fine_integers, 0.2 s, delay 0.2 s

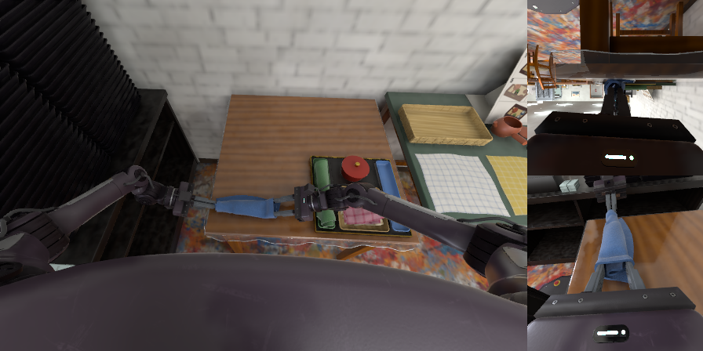R 394 -31 730, 0 88 -47, 100 0 1, 39. L 393 204 728, 0 -93 -37, 100 -4 8, 4. Base. Head 3 60. Camera 121 4 1432, 50 2 -87, 5 -100 0
39434,-3096,73027,-15599,-15654,-9417,3884,39335,20402,72823,15394,14051,-9524,396,0,0,0,510,10483

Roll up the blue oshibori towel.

39410,-3040,72998,-15583,-15618,-9420,2999,39332,20378,72759,15395,14078,-9531,423,14,-2,-4,511,10479
